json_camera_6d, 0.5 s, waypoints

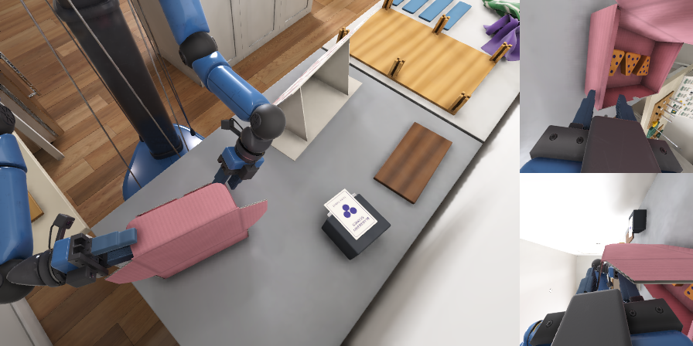R -235 131 526, 95 -28 11, 8 60 79, 40. L -91 29 728, -49 61 62, -74 8 -66, 40. Base. Camera 748, 0 -46 -89
{"right": {"position": [-0.235, 0.131, 0.526], "rotation": [0.292, 0.747, -0.598, 0.084, 0.603, 0.794], "gripper": 0.040}, "left": {"position": [-0.091, 0.029, 0.728], "rotation": [0.455, 0.786, -0.419, -0.744, 0.077, -0.664], "gripper": 0.040}, "base": [0.000, 0.000, 0.000]}

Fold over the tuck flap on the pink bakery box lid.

{"right": {"position": [-0.282, 0.153, 0.511], "rotation": [0.339, 0.772, -0.537, 0.016, 0.566, 0.824], "gripper": 0.040}, "left": {"position": [-0.090, 0.023, 0.714], "rotation": [0.455, 0.786, -0.418, -0.748, 0.083, -0.659], "gripper": 0.040}, "base": [0.000, 0.000, 0.000]}
